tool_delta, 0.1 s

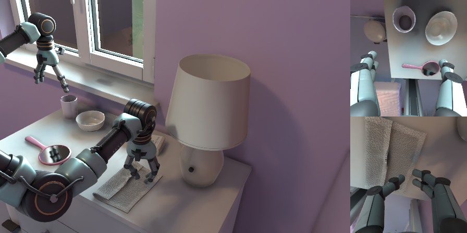R -63 657 697, 3 100 2, 98 -2 -18, 15, tips 0 -17 145, 12 16 146, -12 15 147. L -453 530 1056, 0 100 0, 87 0 -48, 126, tips 0 75 145, 12 -74 147, -12 -74 147. Camera 728, 3 52 85, 100 -6 0

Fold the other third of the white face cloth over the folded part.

R497505500503498533500t500499501i500500500m500500500 L500500500500500500500
